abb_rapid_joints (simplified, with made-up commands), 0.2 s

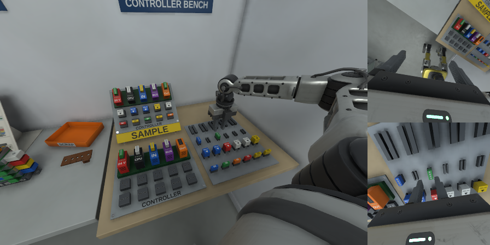R joints 95 82 -106 98 -91 79 35, 389 -453 76, 0 0 -100, -31 -95 0, 30. L joints 158 29 -123 83 -36 106 -136, 364 174 472, 0 0 -100, 0 -100 0, 110. Torso joints 392. Base. Head -36 38. Camera 110 -50 472, 64 -46 -62, -58 -81 0
T_ROB_R: MoveAbsJ [94.6,81.6,-105.7,98.1,-90.8,78.9,34.6], v10, fine, tool0;
T_ROB_R: g_MoveTo 29.7;
T_ROB_L: MoveAbsJ [158.2,29.4,-123.2,83.0,-35.6,106.0,-136.3], v10, fine, tool0;
T_ROB_L: g_MoveTo 110.0;
Set_torso [392.3];
Set_base [0.0,0.0,0.0];
Set_head [-35.7,38.4];

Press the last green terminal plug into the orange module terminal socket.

T_ROB_R: MoveAbsJ [92.7,81.4,-106.4,97.1,-91.5,76.3,34.0], v100, fine, tool0;
Set_base [-0.2,0.0,0.0];
